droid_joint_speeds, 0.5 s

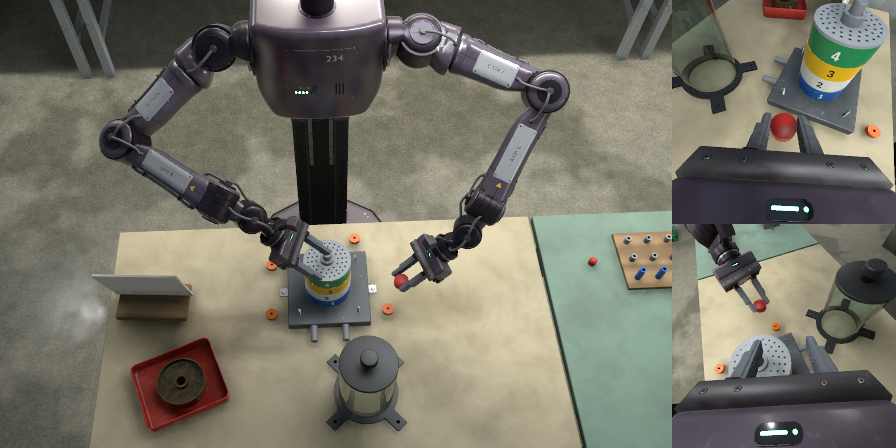R joints 40 51 -58 115 -46 -8 -123, 450 -13 231, 23 73 -64, 95 -30 0, 60. L joints 64 69 -107 101 -14 19 -133, 440 183 116, 24 -72 -65, -95 -31 0, 34. Torso joints 810. Base. Camera 1251 -11 1643, -54 2 -84, 4 100 0

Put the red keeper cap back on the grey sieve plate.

[0.46, -0.57, -0.07, -0.90, -0.22, 0.18, -0.15, 0.46, 0.27, -0.02, 0.06, 0.59, -0.18, -0.50, 0.38, 1.00, -0.001, 0.000, 0.000, 0.000]
